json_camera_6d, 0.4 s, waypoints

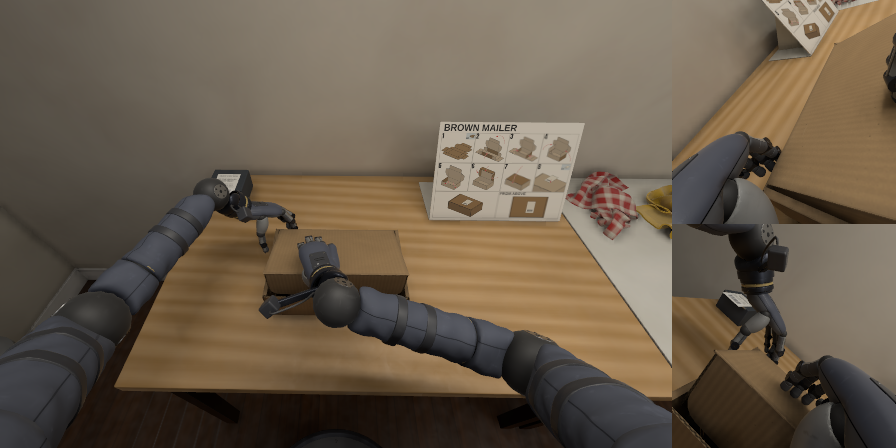R -61 104 648, -12 39 91, -23 -90 36, 72, tips 15 3 124, 21 90 125, 4 90 125, -13 89 122, -27 88 110. L -153 39 785, 18 78 59, -72 52 -46, 80, tips 15 1 125, 21 -95 126, 4 -94 126, -12 -95 121, -28 -95 107. Base. Head 0 48. Camera 1469, 0 -67 -74
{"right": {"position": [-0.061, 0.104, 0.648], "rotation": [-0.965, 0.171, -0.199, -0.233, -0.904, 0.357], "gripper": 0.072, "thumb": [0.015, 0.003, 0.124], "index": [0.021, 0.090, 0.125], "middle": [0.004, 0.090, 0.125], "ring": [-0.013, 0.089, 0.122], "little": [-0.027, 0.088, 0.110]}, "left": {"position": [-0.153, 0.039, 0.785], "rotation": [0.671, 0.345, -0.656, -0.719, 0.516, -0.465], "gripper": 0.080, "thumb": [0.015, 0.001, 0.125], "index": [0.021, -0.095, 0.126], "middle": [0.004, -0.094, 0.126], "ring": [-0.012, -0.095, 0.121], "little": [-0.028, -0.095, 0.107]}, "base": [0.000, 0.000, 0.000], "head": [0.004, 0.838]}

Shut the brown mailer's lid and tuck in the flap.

{"right": {"position": [-0.061, 0.120, 0.630], "rotation": [-0.965, 0.158, -0.208, -0.235, -0.874, 0.425], "gripper": 0.067, "thumb": [0.013, 0.008, 0.125], "index": [0.021, 0.090, 0.126], "middle": [0.004, 0.092, 0.126], "ring": [-0.013, 0.092, 0.122], "little": [-0.028, 0.093, 0.108]}, "left": {"position": [-0.154, 0.039, 0.786], "rotation": [0.671, 0.344, -0.657, -0.720, 0.515, -0.465], "gripper": 0.080, "thumb": [0.015, 0.000, 0.125], "index": [0.021, -0.094, 0.126], "middle": [0.004, -0.094, 0.126], "ring": [-0.012, -0.094, 0.122], "little": [-0.027, -0.095, 0.107]}, "base": [0.000, 0.000, 0.000], "head": [0.004, 0.838]}
